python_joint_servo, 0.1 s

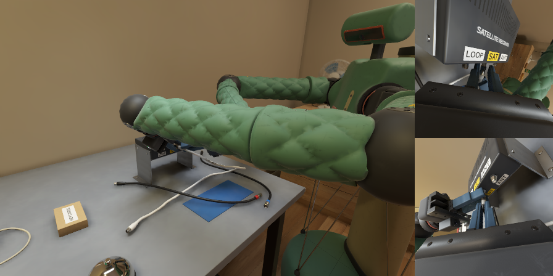R joints 93 -6 -98 98 -157 105 162, 727 323 127, 94 -9 -32, -32 -52 -79, 6. L joints 98 60 -99 94 -38 79 -5, 761 310 125, -26 -70 -66, -41 -54 74, 19. Torso joints 503. Camera 581 975 383, 11 -94 -32, -99 -12 2
right.servo_j([1.624, -0.101, -1.715, 1.719, -2.737, 1.838, 2.824])
right.gripper.move(0.006)
left.servo_j([1.709, 1.051, -1.722, 1.640, -0.672, 1.376, -0.082])
left.gripper.move(0.019)
torso.move(0.503)

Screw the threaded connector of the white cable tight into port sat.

right.servo_j([1.627, -0.099, -1.712, 1.718, -2.735, 1.841, 2.822])
right.gripper.move(0.000)
left.servo_j([1.577, 1.035, -1.675, 1.530, -0.309, 1.467, -0.156])
torso.move(0.500)
